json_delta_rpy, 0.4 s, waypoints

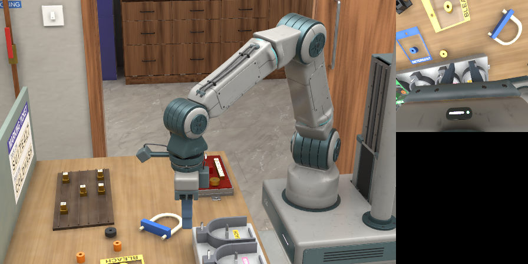R 456 325 125, 0 -1 -100, -14 -99 1, 35. Base. Camera 578 1313 737, -13 -91 -39, -99 14 0

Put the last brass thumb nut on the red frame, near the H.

{"arm": {"position": {"x": 20.1, "y": 51.8, "z": -42.7}, "rotation": {"roll": 0.2, "pitch": -0.3, "yaw": 11.9}}}
